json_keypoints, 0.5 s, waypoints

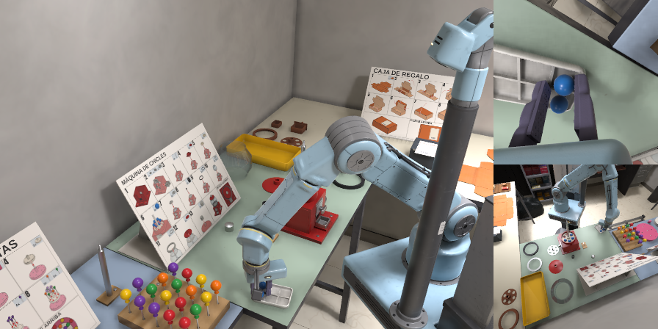R 170 488 24, -1 0 -100, 17 98 0, 28. Base. Camera -616 843 918, 80 -33 -50, -38 -92 0
{"arm": {"points": [171.0, 487.5, 144.4, 165.7, 464.4, 24.4, 174.1, 511.8, 24.5]}, "base": [0.0, 0.0, 0.000]}

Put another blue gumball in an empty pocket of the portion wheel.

{"arm": {"points": [170.4, 487.6, 145.3, 165.6, 469.3, 25.3, 172.3, 506.0, 25.3]}}
